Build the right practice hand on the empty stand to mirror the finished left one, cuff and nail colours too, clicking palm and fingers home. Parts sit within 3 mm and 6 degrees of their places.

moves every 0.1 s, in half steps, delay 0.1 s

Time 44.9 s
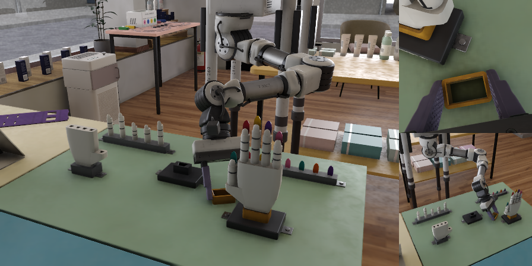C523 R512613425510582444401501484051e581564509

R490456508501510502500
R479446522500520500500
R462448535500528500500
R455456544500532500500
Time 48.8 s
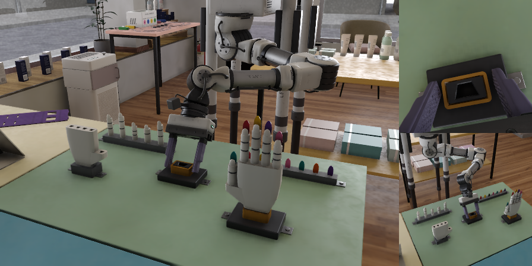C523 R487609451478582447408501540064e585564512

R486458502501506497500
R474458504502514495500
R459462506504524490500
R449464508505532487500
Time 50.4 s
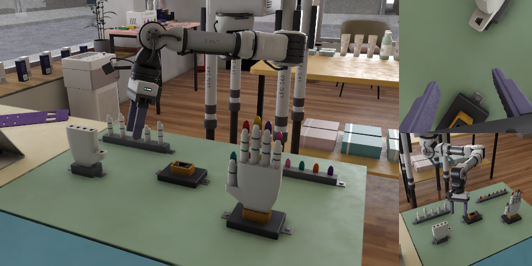C523 R457587456477595479467513594064e556544496

R460484508505538485500
R458484509507538484500
R457482507507536486500
R455482507505536485500
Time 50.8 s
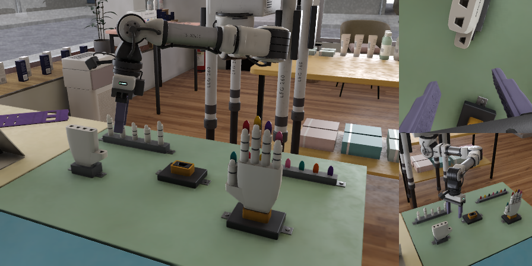C523 R450583458483598488494511599064e543541494

R454482508505536485500
R452482509507536484500
R449480508507536484500
R445482508505536487500
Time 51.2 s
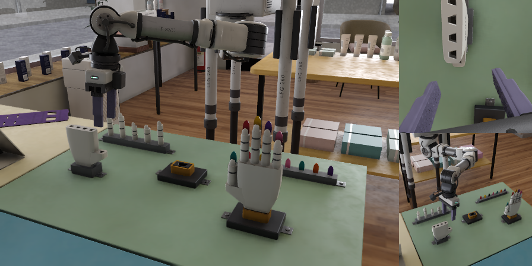C523 R440580460491600496520506598064e528538493

R443486508504528490500
R447492507503520492500
R463506504500510496500
R479520502499504498500
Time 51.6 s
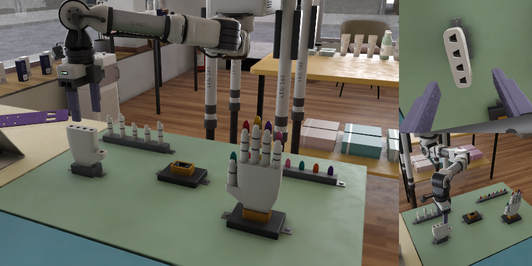C523 R429577461499600500539500592064e511536496

R494520500
R497510499
R500502500
hold
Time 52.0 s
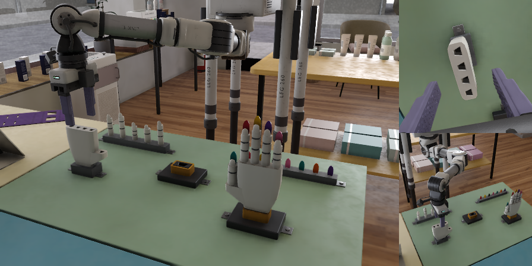C523 R427580462500600500541500591064e508537496

hold
R497520499500500500480
R496542500
R496556500500498500500
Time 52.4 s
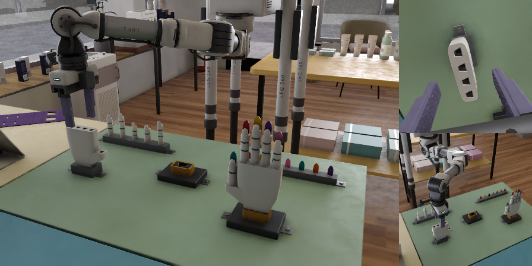C523 R426582461500600500541500591063e509537496

R497554499
R498548501
R498540501
R500522500
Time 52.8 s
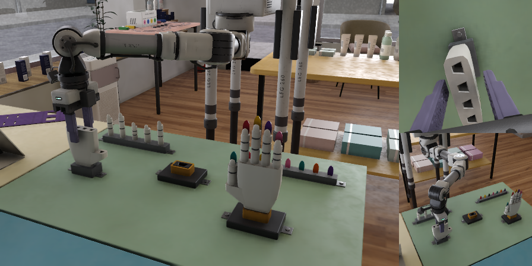C523 R426593462500600500540500592044e509543495

hold
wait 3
R500500500500500500460
R499500498500500500460
R499500498500500500460
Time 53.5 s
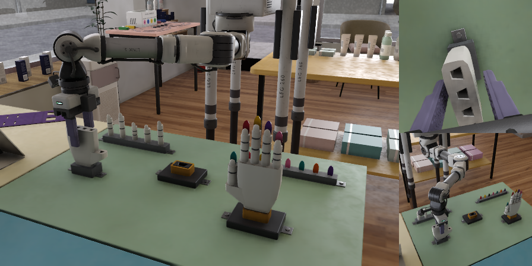C523 R426594461500600500540500592044e509544495

hold
R500500500500500500463
hold
hold
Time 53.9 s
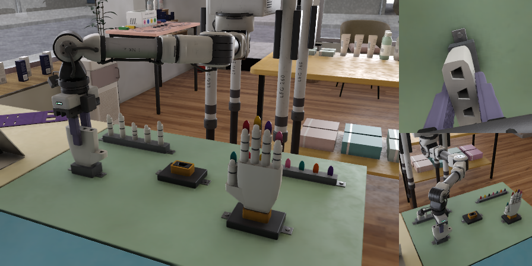C523 R426594461500600500540500592024e509544495

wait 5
R500490500
R500472500
R508458499
R526456496
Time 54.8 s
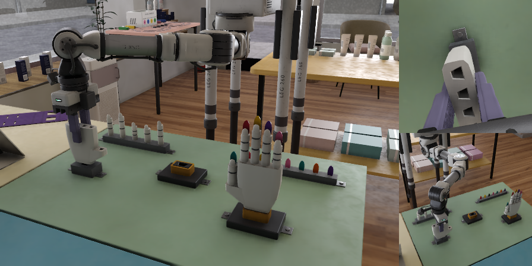C523 R426591461500600500540500592024e509543495

R555460491
R586464482
R606470480
R616474478
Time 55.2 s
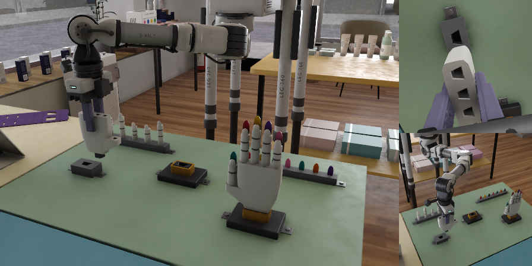C523 R438584459499600500540501592024e518539494

R616480478502502499500
R618482477
R618486477e595506511
R618490477e593506516
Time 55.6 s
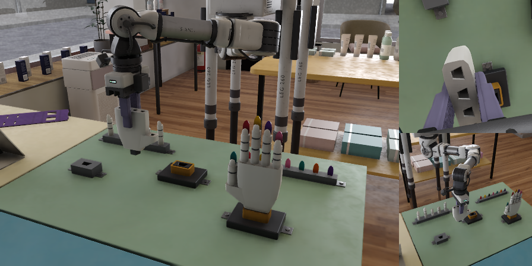C523 R462580454499600500541500591024e539537494

R610498479
R598502481
R573512488
R542522491
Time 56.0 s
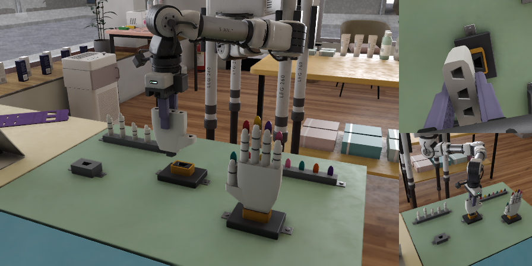C523 R483580450500600500541500591024e556538498

R516524496
hold
R501502502
hold
